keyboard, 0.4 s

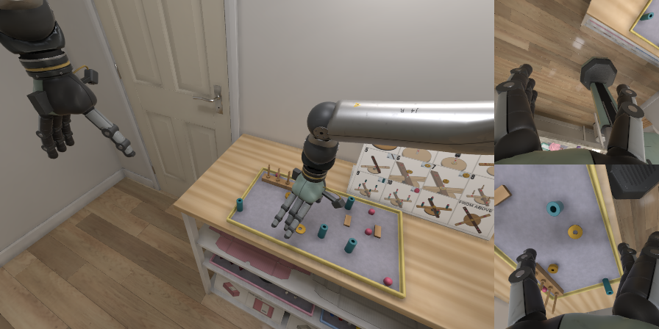R 166 519 409, 0 100 0, -74 0 -67, 126, tips 0 -76 145, 23 103 129, 0 74 147, -23 103 129. L -316 260 369, 0 100 0, 99 0 -12, 126, tips 0 76 145, 23 -74 147, 0 -74 147, -23 -74 147. Base. Camera 615, 0 64 77, 100 0 0

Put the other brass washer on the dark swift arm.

R> d3 f36 x20 thumb 0 14 0 middle 0 -13 0 L> a1
